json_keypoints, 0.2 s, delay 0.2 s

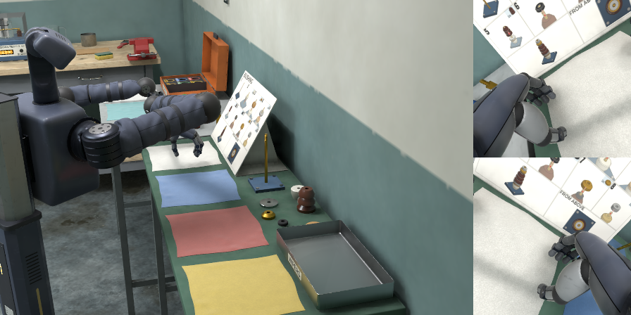R 553 -31 51, 6 9 -99, 82 -57 0, 52, tips 15 14 124, 21 80 125, 4 81 125, -12 81 122, -27 83 109. L 662 126 50, -6 -8 -99, -82 57 0, 52, tips 15 -13 124, 21 -80 125, 4 -80 125, -12 -81 122, -28 -83 109. Base. Camera -839 -1511 843, 69 62 -37, 66 -75 -2
{"right": {"points": [546.3, -41.0, 170.6, 523.9, -10.2, 51.3, 582.8, -51.2, 51.2], "thumb": [15.3, 13.5, 124.0], "index": [21.0, 80.1, 125.1], "middle": [4.0, 80.5, 124.8], "ring": [-12.4, 81.1, 121.7], "little": [-27.3, 82.7, 109.4]}, "left": {"points": [669.3, 135.9, 169.2, 632.8, 146.4, 49.8, 691.9, 105.0, 49.9], "thumb": [14.6, -13.2, 124.5], "index": [21.0, -80.1, 125.1], "middle": [4.1, -80.4, 124.8], "ring": [-12.4, -81.0, 121.6], "little": [-27.6, -82.6, 109.3]}, "base": [0.0, 0.0, 0.000]}

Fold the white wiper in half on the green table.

{"right": {"points": [546.6, -41.0, 167.2, 524.3, -9.8, 48.0, 583.1, -50.9, 47.8], "thumb": [14.6, 13.0, 123.7], "index": [20.9, 80.3, 125.1], "middle": [4.1, 80.7, 124.8], "ring": [-12.5, 81.0, 121.7], "little": [-27.2, 83.4, 109.1]}, "left": {"points": [669.9, 135.9, 166.3, 633.7, 146.4, 46.9, 692.5, 105.3, 46.9], "thumb": [14.7, -13.0, 123.7], "index": [20.9, -80.3, 125.1], "middle": [4.1, -80.6, 124.8], "ring": [-12.4, -80.8, 121.6], "little": [-27.4, -82.4, 109.1]}, "base": [-0.3, 0.0, 0.000]}
